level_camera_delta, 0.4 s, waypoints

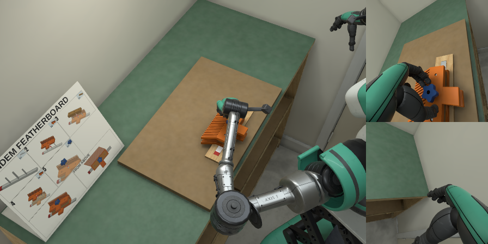R 587 1021 1181, 0 100 -1, -36 1 93, 96, tips 15 -12 123, 21 106 124, 4 106 125, -13 107 122, -28 104 102. L 168 1151 892, 0 100 -1, 1 -1 -100, 46, tips 15 -17 124, 23 -77 125, 6 -77 125, -10 -40 65, -21 -40 58. Base. Camera 2109, 0 79 61, 100 0 0

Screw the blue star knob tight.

R500500500 L500499501502401500501t500500500i500500500m500499500r500500501l500500501 B500500500
